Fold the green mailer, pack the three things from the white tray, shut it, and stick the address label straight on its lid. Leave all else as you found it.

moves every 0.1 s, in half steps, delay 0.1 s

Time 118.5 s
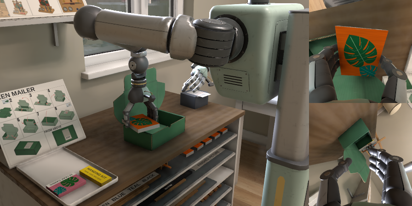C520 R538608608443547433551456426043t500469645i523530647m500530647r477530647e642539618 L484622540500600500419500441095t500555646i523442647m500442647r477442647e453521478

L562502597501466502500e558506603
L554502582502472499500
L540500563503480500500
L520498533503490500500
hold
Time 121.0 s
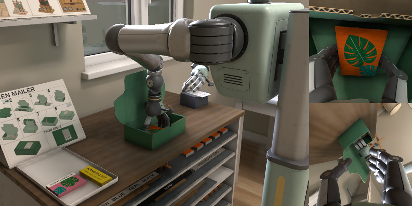C520 R538608607443547433551456426043t500469645i523530647m500530647r477530647e642538618 L498646564500600500438500422102t500558646i523439647m500439647r477439647e470536506

Li500494500m500493500r500498500
Lm500498500r500499500
Li500501500m500501500
hold
Lr500499500
L500500497t500501500
Lr500499500
hold
L500494497
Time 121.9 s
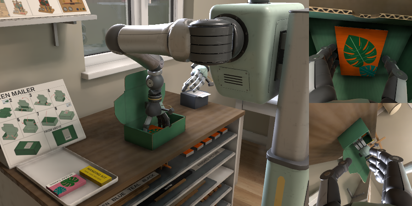C520 R538608607443547433551456426043t500469645i523530647m500530647r477530647e642538618 L498646563500600500438500422116t500566645i523434647m500433647r477436647e470537506

L502468496
L502438496i500501500m500501500
L502414496m500502500
L500404494500502500500t500499500i500501500m500501500r500502500
L494408481500506500500t500496500i500504500m500504500r500505500
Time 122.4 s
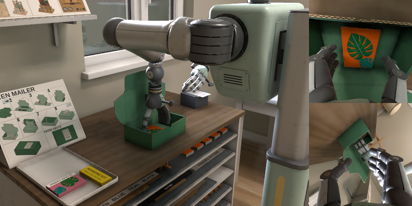C520 R538608607443547433551456426043t500469645i523530647m500530647r477530647e642538618 L498635563500600500438500422115t500566645i523435647m500434647r477435647e468530504

L482420463500512500500t500492500i500508500m500507500r500508500e481428466
L462452430499522498500t500490500i500510500m500510500r500510500e470430444
L444484403499532498500i500504500m500510500r500505500e457458421
L435502390499536498500i500505500m500504500r500505500
L435506390500538500500t500502500m500503500
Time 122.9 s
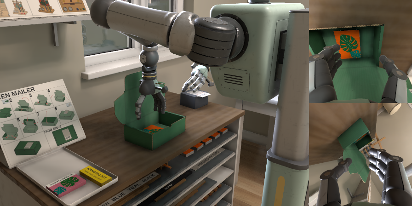C520 R538608607443547433551456426043t500469645i523530647m500530647r477530647e642538618 L492618552500600500428500431099t500559645i523443647m500442647r477444647e460514490

L436506391500538500500t500501499r500502500
L435506393497538500500t500499499
L433506394497542500500t500499500i500501500r500502500
L430508397500546500500t500494500i500504500m500504500r500504500
L427508399500548500500t500499500i500501500m500499500r500501500
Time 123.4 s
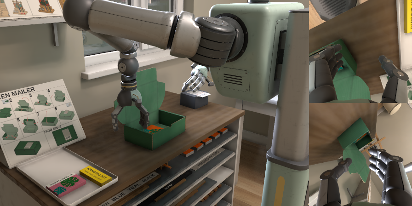C520 R538608607443547433551456426043t500469645i523530647m500530647r477530647e642538618 L472620520500600500406500465093t500557645i523446647m500446647r477447647e450512460

L423508400499552498500t500494500i500503500m500502500r500502500e498522389
L421508401499556498500t500500499i500499500m500499500r500498500e504534384
L421510401500556500500t500501500
L421510404498556501500t500502500
L422508406498556501500t500501500e521528417
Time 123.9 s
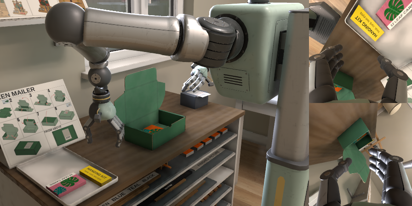C520 R538608607443547433551456426043t500469645i523530647m500530647r477530647e642538618 L451623494501600501401501513088t500554645i523448647m500447647r477448647e450518428

L422508406500558500500
L424510407500556500500
L435508421498548501500
L451504439498536501500
L473500468500520500500
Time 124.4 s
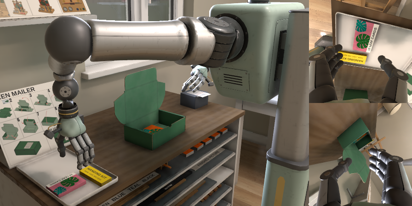C520 R538608607443547433551456426043t500469645i523530647m500530647r477530647e641538618 L430626469500600500420500559090t500555645i523448647m500447647r477447647e457524408

hold
hold
hold
hold
L502500499
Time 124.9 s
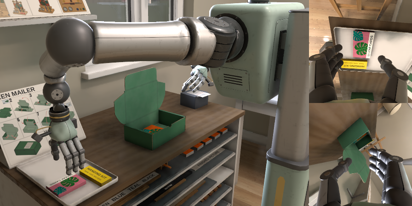C520 R538608607443547433551456426043t500469645i523530647m500530647r477530647e641538618 L427626465501600500425500566090t500555645i523448647m500447647r477447647e458524406

L500512500
L497534503
L495552504e489524518
L497558505e489538518
Re497502500 L498552504e490532516
